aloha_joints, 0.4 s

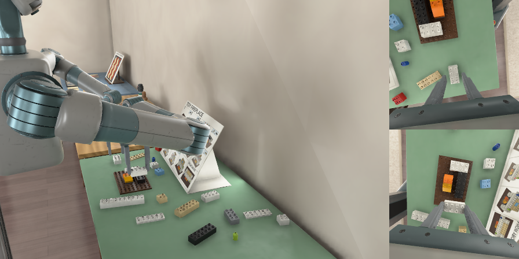R joints 69 -1 -90 104 -110 95 23, 420 139 84, 0 0 -100, 99 -15 0, 62. L joints 93 75 -123 124 72 -65 -47, 419 428 52, 0 0 -100, -98 18 0, 47. Torso joints 723. Base. Camera 19 -996 675, 47 81 -34, 86 -50 0
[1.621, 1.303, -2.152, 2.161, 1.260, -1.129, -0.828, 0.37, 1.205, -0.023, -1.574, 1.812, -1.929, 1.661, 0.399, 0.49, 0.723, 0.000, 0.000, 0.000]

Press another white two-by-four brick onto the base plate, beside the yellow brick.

[1.621, 1.303, -2.152, 2.161, 1.260, -1.128, -0.829, 0.37, 1.182, -0.028, -1.594, 1.793, -1.958, 1.642, 0.408, 0.41, 0.723, 0.000, 0.000, 0.000]
